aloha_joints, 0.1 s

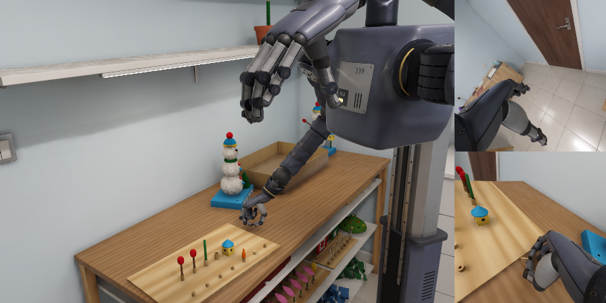R joints -45 34 1 90 -17 -6 88, 231 -412 780, 18 29 -94, 85 -52 1, 0, tips 18 35 106, 19 56 108, 7 44 67, -10 42 60, -21 40 54. L joints 89 72 -49 114 82 -98 37, 471 351 1398, 0 0 -100, -100 0 0, 96, tips 15 12 123, 21 -106 124, 4 -106 125, -13 -107 122, -28 -104 102. Torso joints 894. Camera 694 764 1489, -29 -91 -30, -95 32 -5
[1.556, 1.261, -0.860, 1.985, 1.427, -1.713, 0.645, 1.00, 0.015, 0.012, 0.123, 0.021, -0.106, 0.124, 0.004, -0.106, 0.125, -0.013, -0.107, 0.122, -0.028, -0.104, 0.102, -0.789, 0.598, 0.010, 1.571, -0.299, -0.102, 1.529, 0.00, 0.018, 0.035, 0.106, 0.019, 0.056, 0.108, 0.007, 0.044, 0.067, -0.010, 0.042, 0.060, -0.021, 0.040, 0.054, 0.894]

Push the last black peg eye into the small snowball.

[1.556, 1.265, -0.859, 1.986, 1.429, -1.712, 0.644, 1.00, 0.015, 0.012, 0.123, 0.021, -0.106, 0.124, 0.004, -0.106, 0.125, -0.013, -0.107, 0.122, -0.028, -0.104, 0.102, -0.882, 0.509, 0.139, 1.682, -0.335, -0.208, 1.509, 0.00, 0.018, 0.038, 0.104, 0.019, 0.053, 0.106, 0.007, 0.044, 0.067, -0.010, 0.042, 0.060, -0.021, 0.040, 0.054, 0.894]
